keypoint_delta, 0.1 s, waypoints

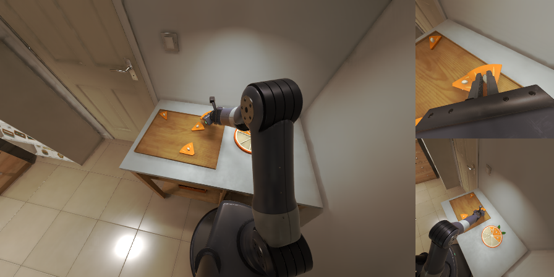R 2 594 592, -31 66 69, 80 -21 57, 11. Base. Camera 699, 0 81 58, 100 0 0

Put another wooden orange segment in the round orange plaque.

R552500492484495491463500483 B500500500
